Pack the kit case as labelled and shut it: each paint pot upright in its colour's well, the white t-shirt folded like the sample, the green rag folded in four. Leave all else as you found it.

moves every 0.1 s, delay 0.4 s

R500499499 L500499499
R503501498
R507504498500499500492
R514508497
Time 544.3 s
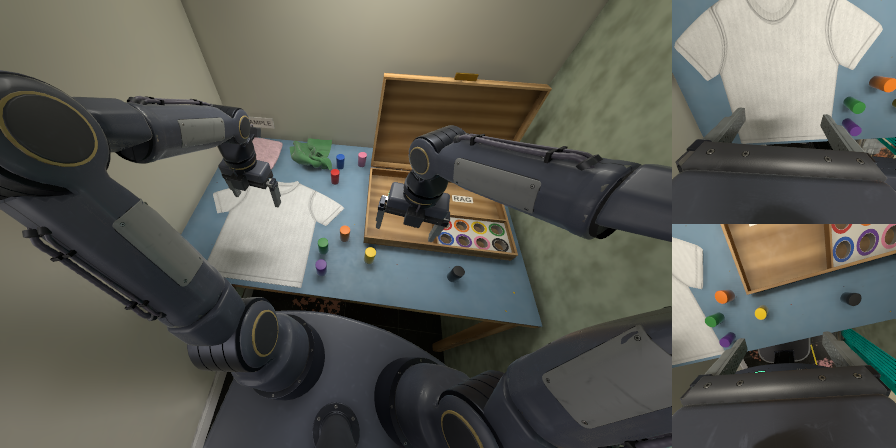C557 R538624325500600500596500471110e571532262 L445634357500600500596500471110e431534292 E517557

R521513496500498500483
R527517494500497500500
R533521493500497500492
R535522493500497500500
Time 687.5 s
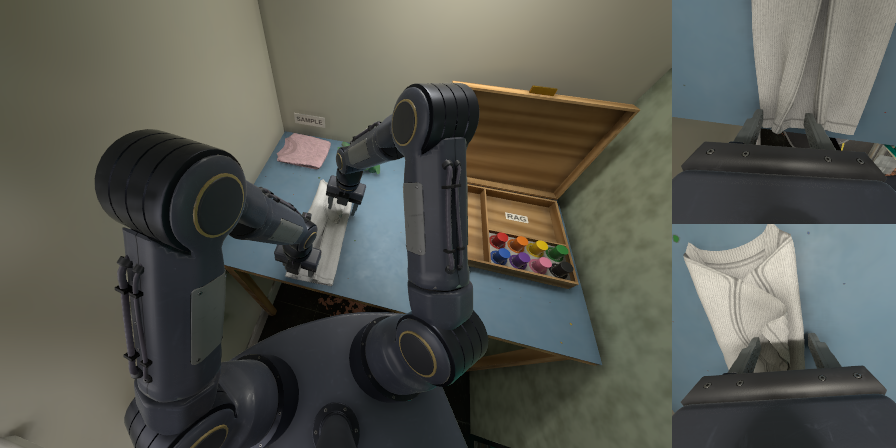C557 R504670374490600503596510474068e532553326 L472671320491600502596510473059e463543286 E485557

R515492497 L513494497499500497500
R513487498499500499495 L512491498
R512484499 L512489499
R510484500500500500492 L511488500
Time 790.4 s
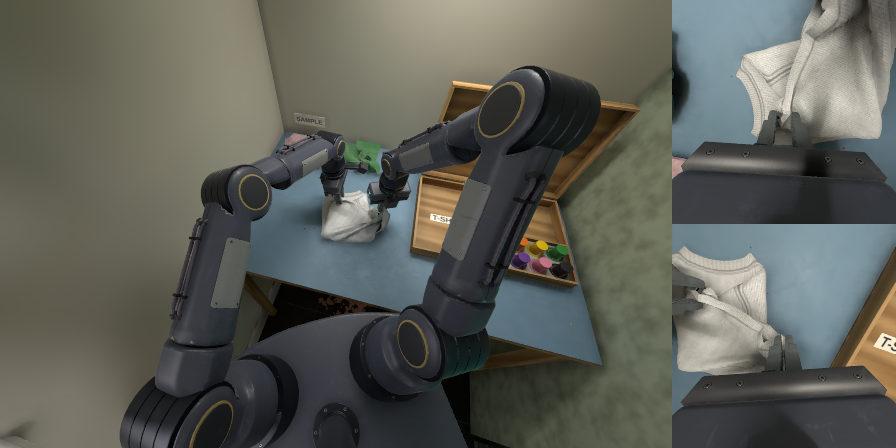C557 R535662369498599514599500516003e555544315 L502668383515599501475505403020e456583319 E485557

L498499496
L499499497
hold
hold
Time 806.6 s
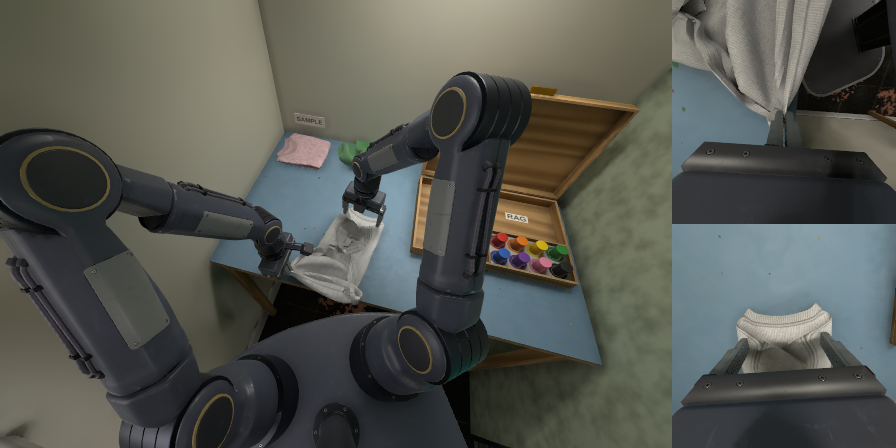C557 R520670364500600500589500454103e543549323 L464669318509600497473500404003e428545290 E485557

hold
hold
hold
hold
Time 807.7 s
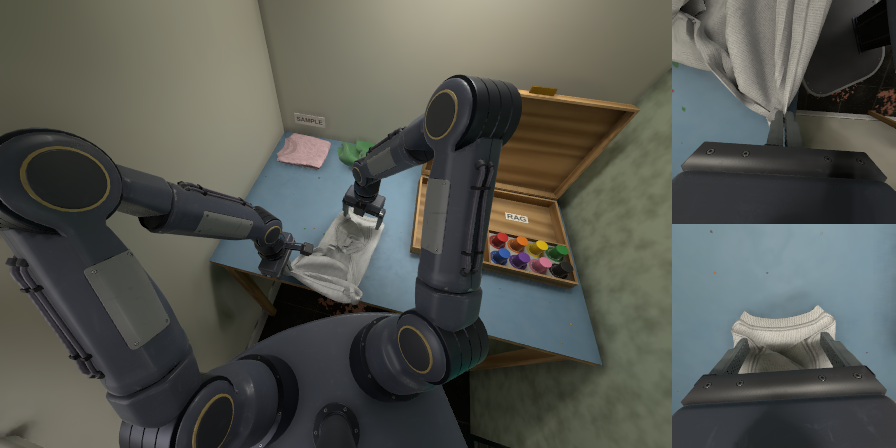C557 R520672364500600500589500454103e543550324 L464669318509600497473500404003e428545290 E485557

R500502500
hold
hold
R500500499
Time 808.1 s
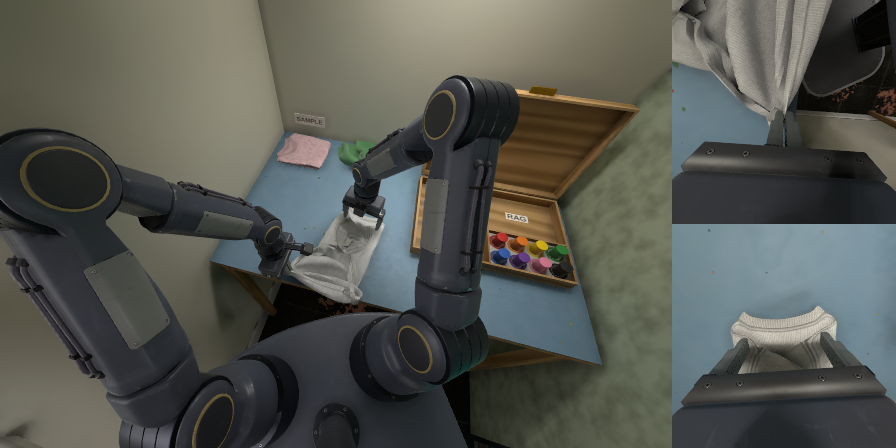C557 R520673364500600500589500454103e543550325 L464669318509600497473500404003e428545290 E485557

hold
R500500500
R500500502 L501499500
R499501506500499500500
R499501510500498500500 L502499500
R499500514500497500500 L503499500
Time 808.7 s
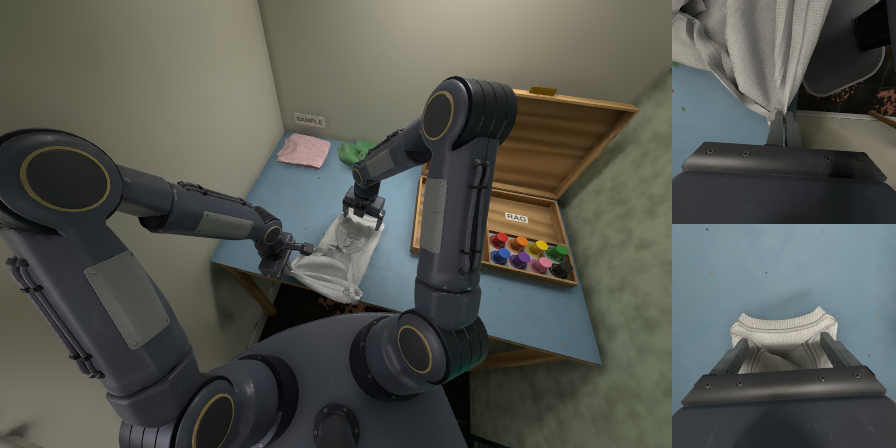C557 R520674364500600500589500454103e542551325 L464669318509600497473500404003e428545290 E485557

R499500518500497500500 L503498499
R499500519500497500500 L503498499
R499500519501496500500 L503498500
R499500519501496500500 L503498500
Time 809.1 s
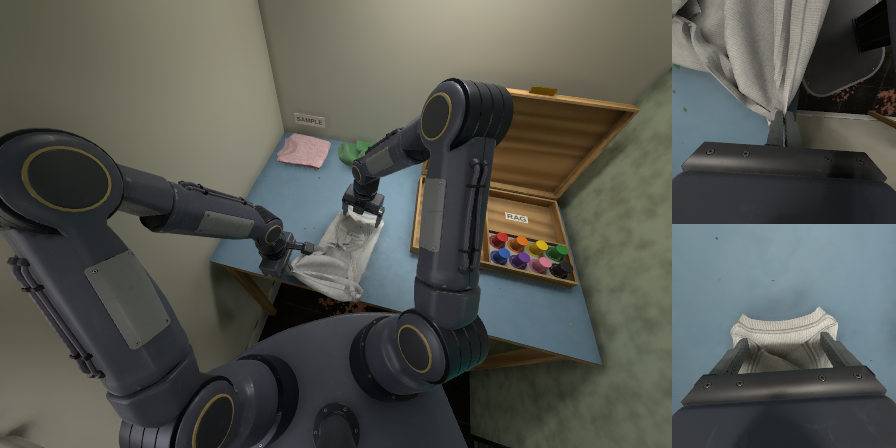C557 R519674369500600500590500457103e543553327 L465668319509600497473500404003e428545290 E485557

R499500519500497500500 L503498500
R499500519500497500500 L504498501
R499500519500496500500 L506497504
R499500520501496500500 L508497506
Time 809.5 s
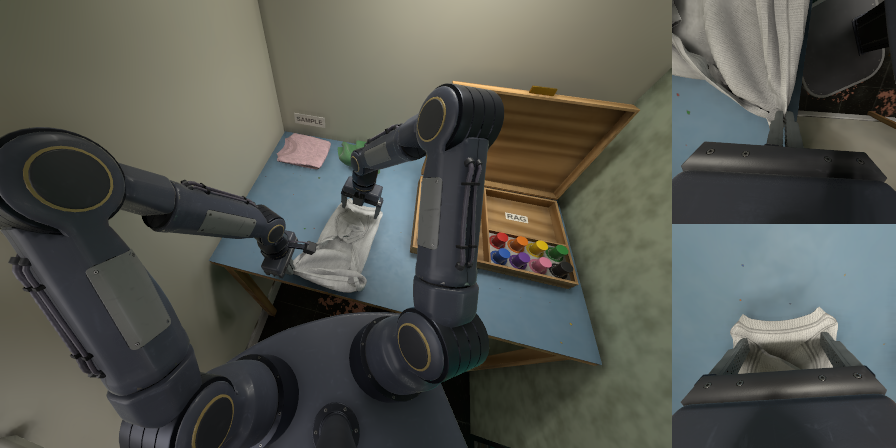C557 R519674377500600500592500461103e543556330 L467668319509600497473500404003e429545290 E485557

R499500520501497500500 L508497506
R500500520500497500500 L508496506
R500500519500496500500 L508496507501500500500
R500500518501496500500 L508497506
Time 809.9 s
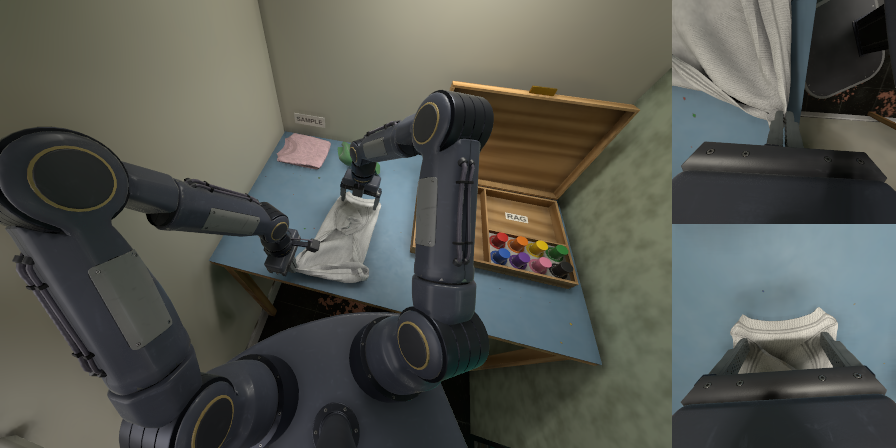C557 R518674386500600500594500466103e543561334 L469667321509600497473500404003e430545291 E485557

R500500516501497500500 L507497505
R500500512 L505497504
R500500508500499500500 L503498503
R500500505
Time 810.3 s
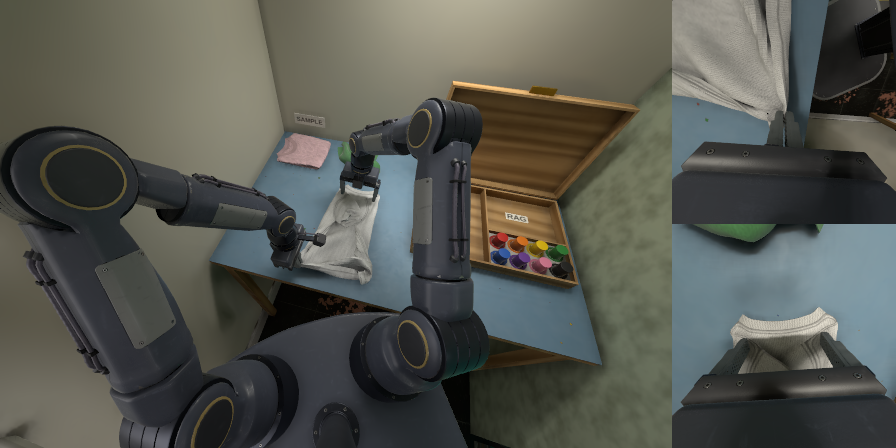C557 R518674394500600500596500471103e542566337 L473666324509600498473500404003e432545292 E485557

hold
hold
hold
hold
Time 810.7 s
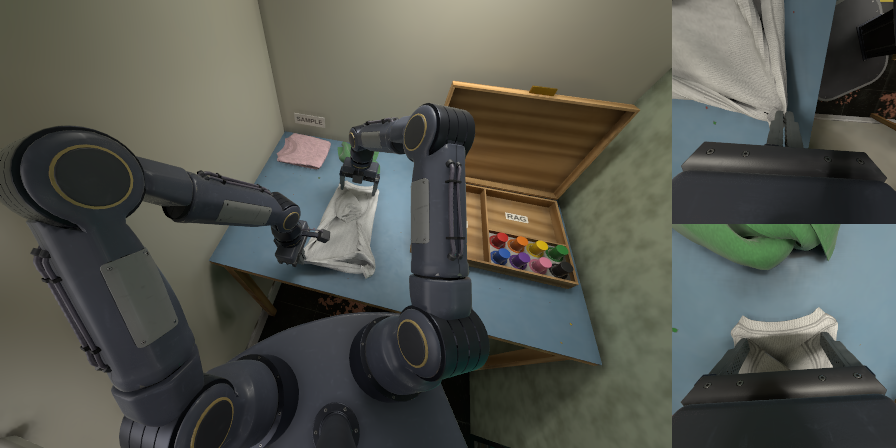C557 R518674398500600500596500473103e542569339 L474665325509600498473500404003e433546292 E485557

L499500499
L498501500
L496504501
L493505502
L491506502
L490507503
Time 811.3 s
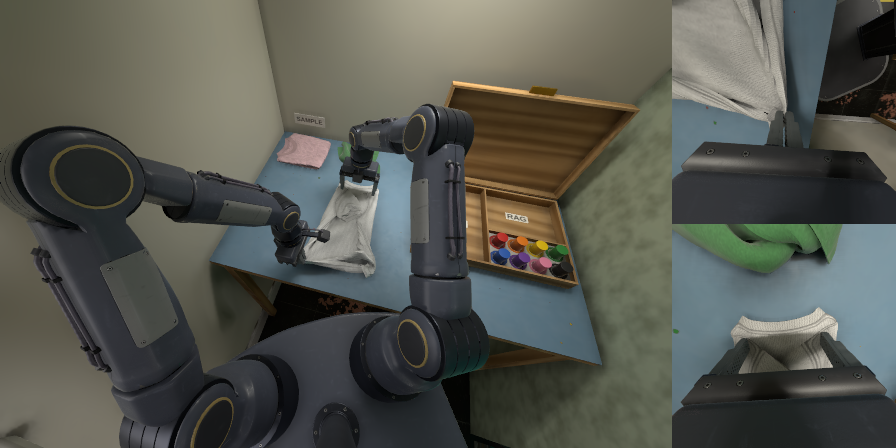C557 R518674398500600500596500473103e542569339 L474665325509600498473501404003e433546293 E485557

L491508503
L491508503
L491506502
L492505501
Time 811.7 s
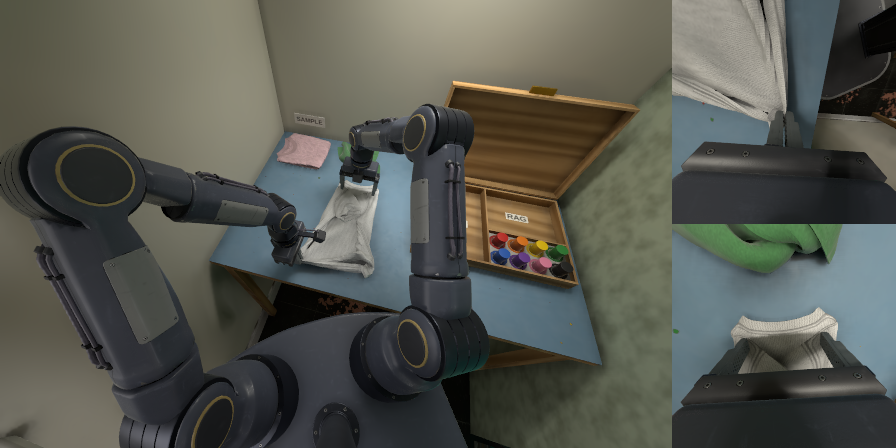C557 R518674398500600500596500473103e542569339 L470668327509600498473500404003e431548294 E485557

L495504501
L497502501
L498501500
L499500499
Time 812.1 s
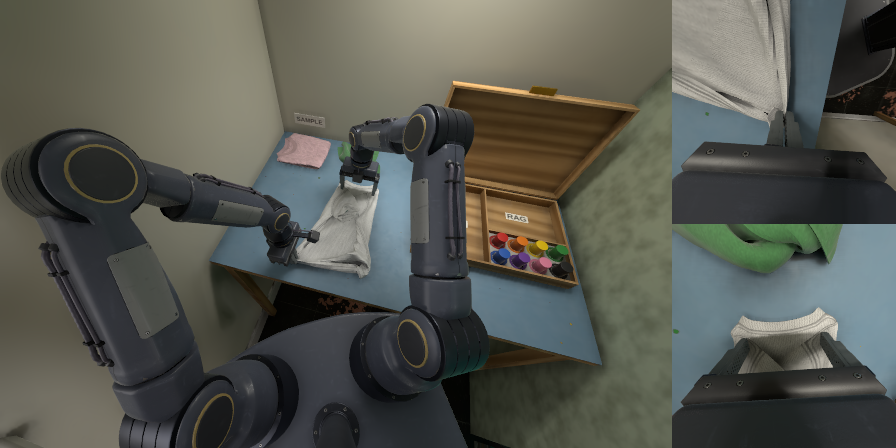C557 R518674398500600500596500473103e542569339 L467671328509600498473501404003e430549296 E485557

hold
hold
hold
hold
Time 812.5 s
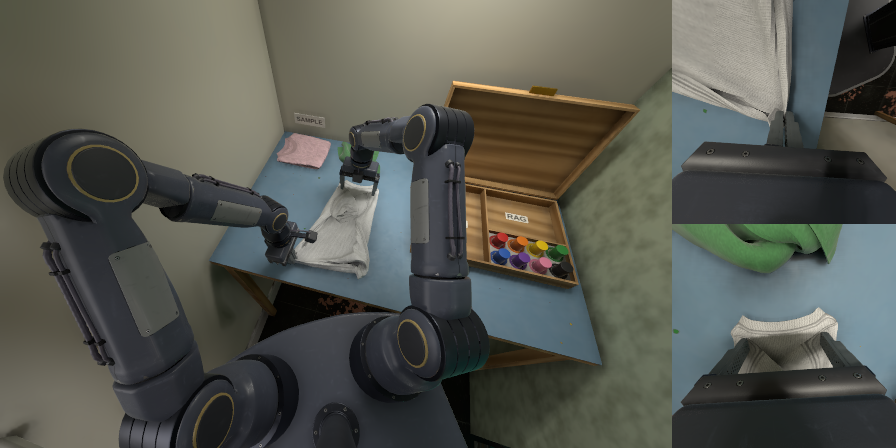C557 R518674398500600500596500473103e542569339 L466672329509600498473501404003e429550296 E485557

hold
Le509498499
Le517495498
Le519494498
Le517495498
L500496499
L501492498
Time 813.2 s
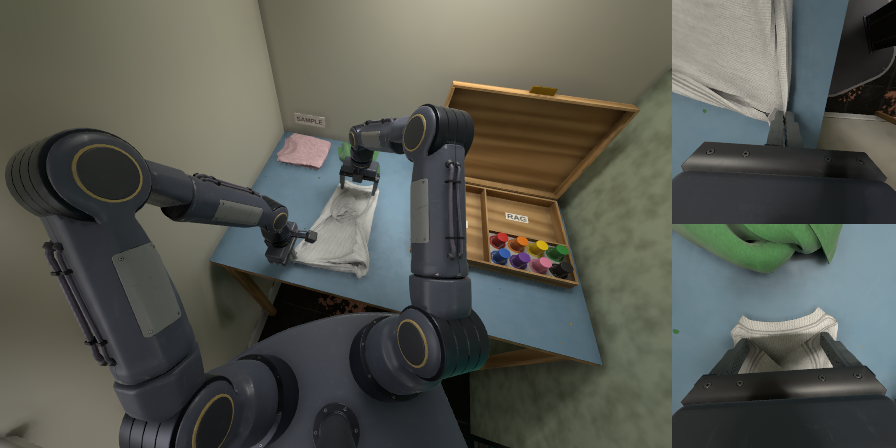C557 R518674398500600500596500473103e542569339 L466672329509600498473501404003e431549296 E485557

L503489497
L504487497500500501500
L506487496502500501500
L508486495505500502500
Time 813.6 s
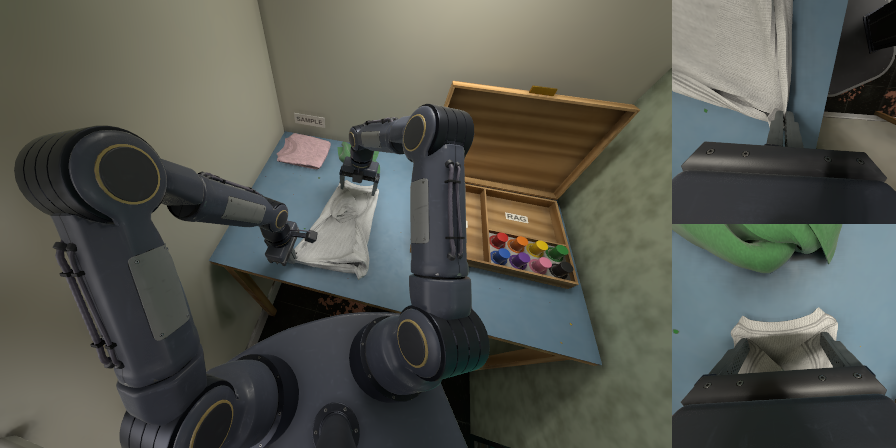C557 R518674398500600500596500473103e542569339 L466671329509600498473501404003e437547295 E485557

L510487494507500503500
L512487493508500503500
L513490493509501503500
L515492492510501503500
